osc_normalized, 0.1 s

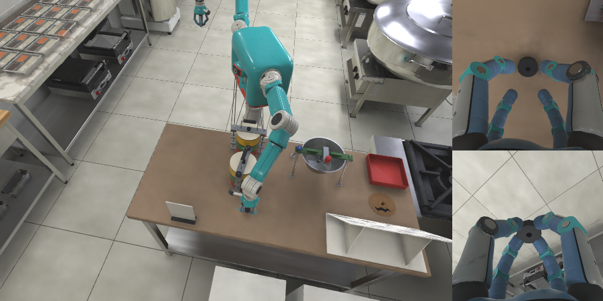R 244 -517 283, 0 0 -100, 95 -33 0, 21, tips 0 -16 123, 19 0 122, 0 18 123, -16 0 123. L 297 754 45, -1 1 -100, 26 -97 -1, 42, tips 0 28 123, 28 0 123, 0 -28 123, -28 0 123. Base. Camera 533 1209 1201, -15 -56 -81, -97 26 0

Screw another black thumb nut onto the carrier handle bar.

[0.000, 0.000, 0.000, 0.000, 0.000, 0.000, 0.90, 0.000, 0.000, 0.000, 0.000, 0.000, 0.000, 0.000, 0.000, 0.000, 0.000, 0.000, 0.000, 0.009, -0.002, -0.045, 0.000, 0.000, 0.000, 0.33, 0.000, 0.000, 0.000, 0.000, 0.000, 0.000, 0.000, 0.000, 0.000, 0.000, 0.000, 0.000, 0.000, 0.000, 0.000]
